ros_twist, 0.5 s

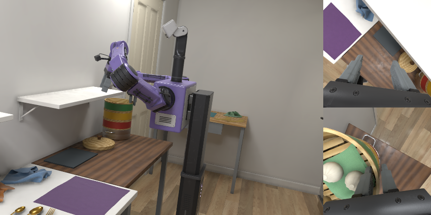R 465 -458 1056, 10 -14 -99, -80 -60 0, 22. L 367 234 1249, 30 5 -95, 55 -82 13, 64. Base. Camera -310 1618 1457, 25 -95 -18, -96 -27 11

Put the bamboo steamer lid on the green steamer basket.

right_twist: {linear: {x: -0.001, y: 0.001, z: 0.104}, angular: {x: 0.00, y: 0.00, z: 0.00}}
right_gripper: {position: 0.022}
left_twist: {linear: {x: 0.000, y: 0.000, z: 0.000}, angular: {x: 0.00, y: 0.00, z: 0.00}}
left_gripper: {position: 0.064}
cmd_vel: {linear: {x: 0.000, y: 0.000}, angular: {z: 0.000}}
